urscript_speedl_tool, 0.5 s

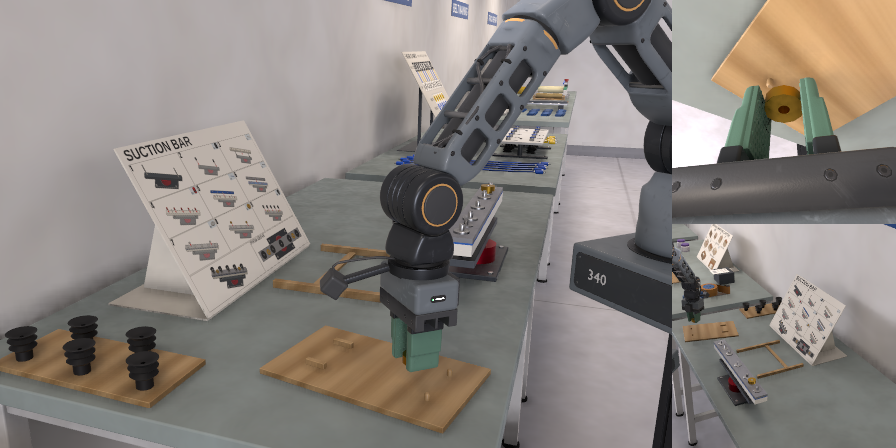R 94 351 697, 0 100 0, -35 0 93, 27. Base. Camera 416, 0 27 96, 100 0 0

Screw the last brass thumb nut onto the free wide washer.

speedl(in_tool([-0.157, 0.181, -0.093, 0.00, 0.00, -1.10]), a=5)
rq_move(255)
set_base([0.000, 0.000, 0.000])
